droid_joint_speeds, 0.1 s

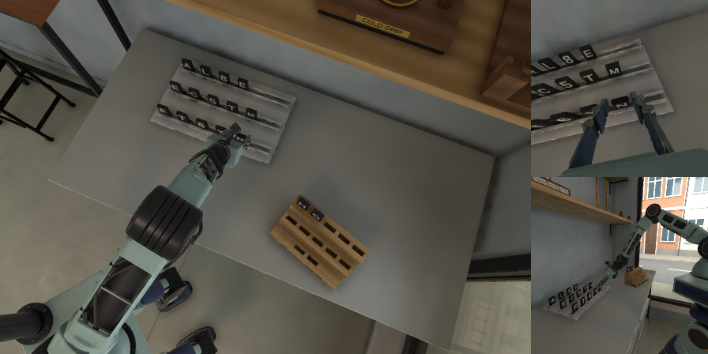R joints -15 55 21 103 24 -17 -41, 578 368 81, 50 40 -77, 61 -79 -1, 48. Torso joints 412. Base. Camera 408 -64 1147, 16 24 -96, 86 -51 1

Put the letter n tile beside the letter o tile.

[0.00, 0.00, 0.00, 0.00, 0.00, 0.00, 0.00, 0.81, 0.000, 0.000, 0.000, 0.00]
